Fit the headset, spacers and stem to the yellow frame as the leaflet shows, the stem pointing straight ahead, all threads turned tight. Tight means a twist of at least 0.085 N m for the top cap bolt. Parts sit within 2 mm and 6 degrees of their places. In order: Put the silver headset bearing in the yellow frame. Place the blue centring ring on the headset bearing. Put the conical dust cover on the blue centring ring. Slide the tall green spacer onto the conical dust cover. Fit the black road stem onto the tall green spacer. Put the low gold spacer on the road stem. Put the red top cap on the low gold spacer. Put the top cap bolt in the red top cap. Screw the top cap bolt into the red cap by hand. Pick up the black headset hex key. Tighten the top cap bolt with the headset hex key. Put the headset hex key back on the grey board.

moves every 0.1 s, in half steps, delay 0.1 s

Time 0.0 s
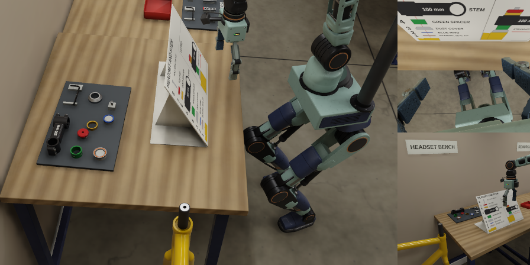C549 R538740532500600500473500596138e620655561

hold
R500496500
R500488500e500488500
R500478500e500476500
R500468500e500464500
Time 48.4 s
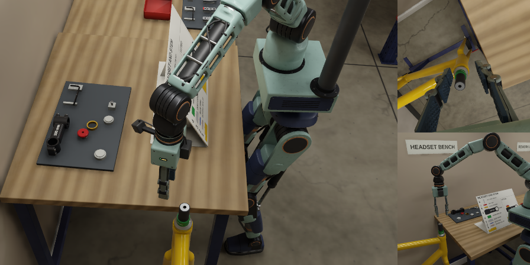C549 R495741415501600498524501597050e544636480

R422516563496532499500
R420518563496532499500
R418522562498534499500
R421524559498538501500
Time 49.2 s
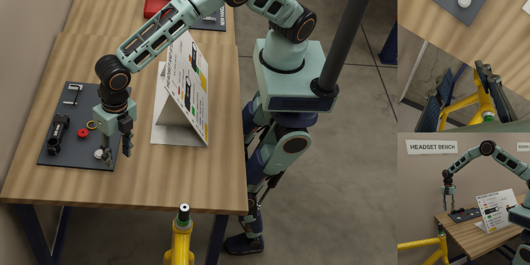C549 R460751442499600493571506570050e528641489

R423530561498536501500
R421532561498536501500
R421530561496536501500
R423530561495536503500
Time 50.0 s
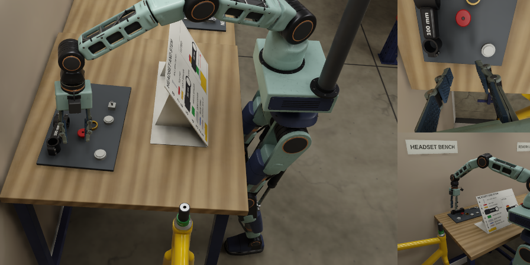C549 R428763467494599491596508526050e509659499

R425528560497534503500
R434526552495530503500
R447520541497524503500
R463514527499516502500
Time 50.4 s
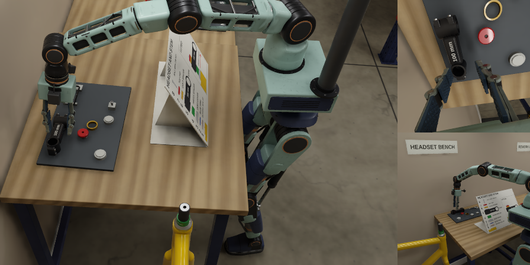C549 R410770481490599490600510499050e501675506

R482506512
hold
R500498500499500502500
hold
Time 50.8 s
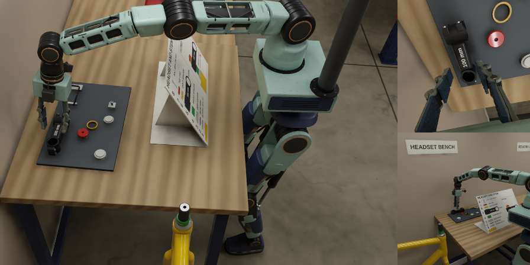C549 R407771484489599490599510494050e498682509

hold
R498518499500496500500
R497536503500494500500
R497544503
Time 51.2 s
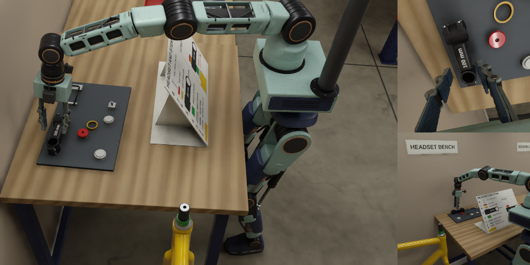C549 R407774484489599490599510495050e498682509

R499542502500498500500
R500540500
R498534499
R500520500
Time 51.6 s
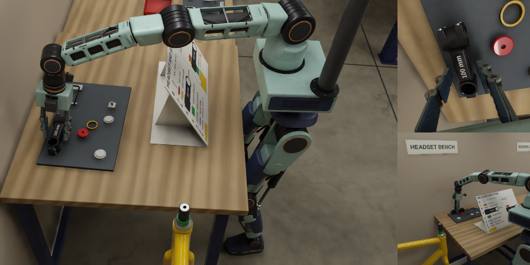C549 R407782484490599490599510497050e497690509

hold
hold
R500500500
R500500500500500500460
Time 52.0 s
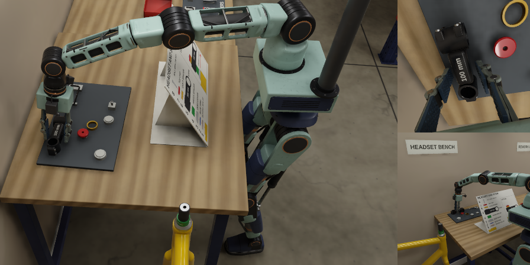C549 R407784484489599490599510497050e497691510

R500500500500500500460
R500500500500500500460
R500502500500500500460
hold
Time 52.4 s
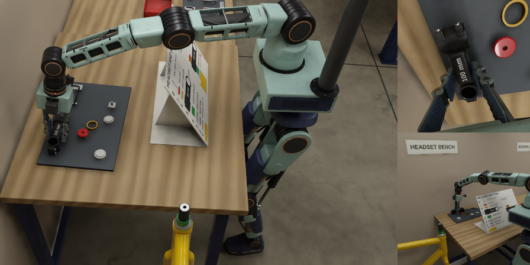C549 R407784484489599490599510497032e497691510

hold
R499498502
R499480502
R501454498
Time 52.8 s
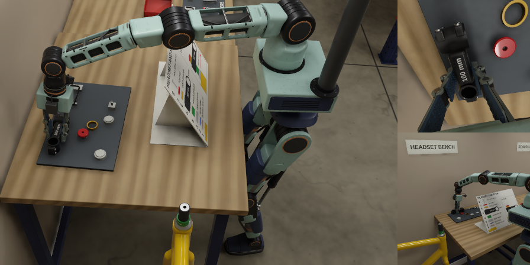C549 R407784484490599490599510497031e497691510

R508428492
R521418485
R544428469501498498500
R564444456501498496500
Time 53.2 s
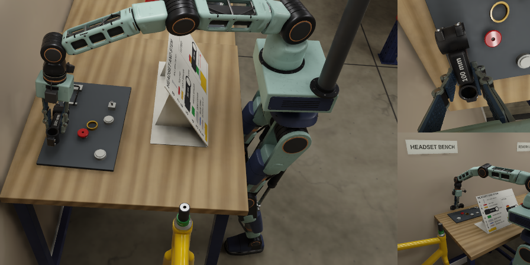C549 R410769482489599490599511497031e499678508

R575458446
R578466445501500496500
R580470445
R580468445499498496500
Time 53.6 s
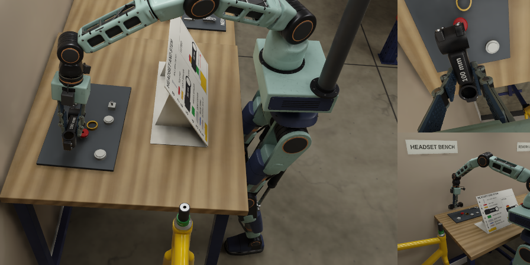C549 R426760470491599490600509497031e509658500

R580468445
R580468445501498496500
R580468444501500496500
R580468445501500496500
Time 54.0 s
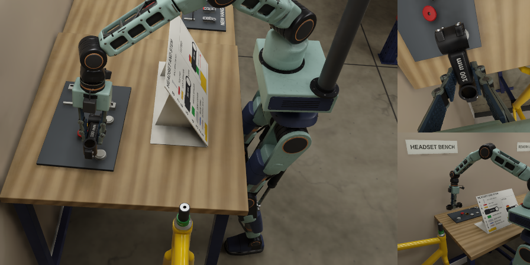C549 R444753458492599490600508498031e521645494

R580468445499498496500
R580470445499498496500
R580474445501500496500
R582476444501500496500
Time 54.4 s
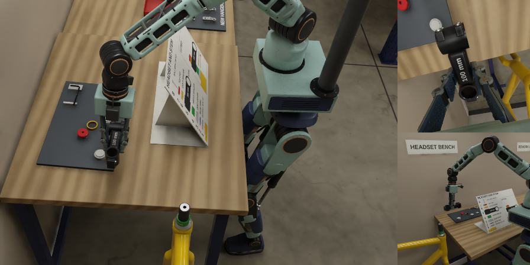C549 R462746446495599489600505499031e533636490

R582478444
R582482444499498496500
R583488442
R583494442501500496500
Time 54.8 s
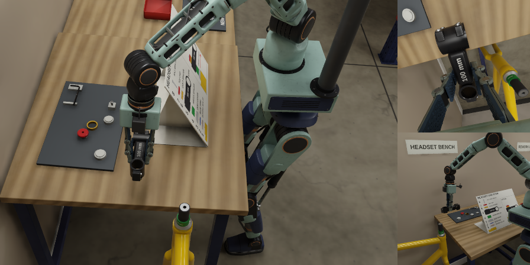C549 R480742434497599489600503499031e544630487

R583498442501500496500
R582502444
R580506445499498498500
R577510447499498498500
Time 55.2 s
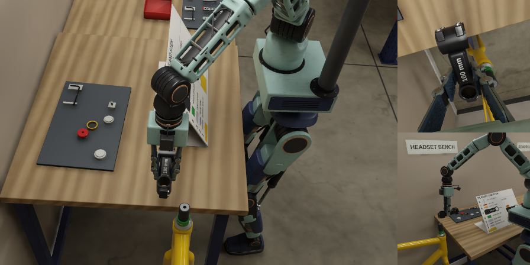C549 R498742422499599490600501500031e552629483

R559510458
R539506473501500498500
R520502489
hold
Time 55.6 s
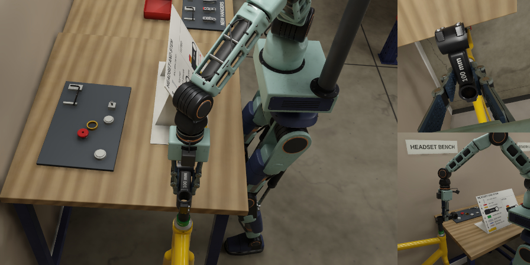C549 R509744414500599490600500500031e558629479

R500498500
hold
R500500500
R498508499
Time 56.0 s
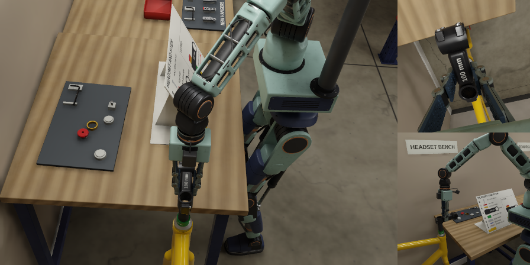C549 R510744414500599490600500500031e558629479

R499516498
R499524498
R500532500
R499542502
